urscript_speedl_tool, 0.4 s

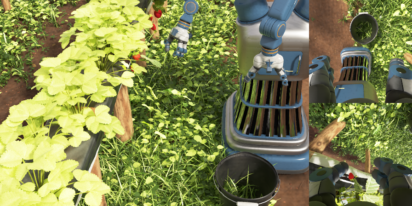R 23 950 1642, -44 83 -34, 62 1 -78, 49, tips 0 -36 116, 15 36 117, -15 36 117. L 373 877 1257, 0 100 0, -99 0 15, 115, tips 0 72 116, 15 -71 117, -15 -71 117. Camera 1621, -4 61 79, 100 7 0

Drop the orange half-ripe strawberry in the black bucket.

speedl(in_tool([0.002, -0.064, 0.076, 0.26, -0.72, 0.49]), a=5) # right
rq_move(145) # right
set_thumb([0.000, -0.003, 0.000]) # right
set_index([0.000, 0.003, 0.000]) # right
set_middle([0.000, 0.003, 0.000]) # right
speedl(in_tool([0.000, 0.000, 0.000, 0.00, 0.00, 0.00]), a=5) # left
rq_move(0) # left
set_thumb([0.000, 0.000, 0.000]) # left
set_index([0.000, 0.000, 0.000]) # left
set_middle([0.000, 0.000, 0.000]) # left
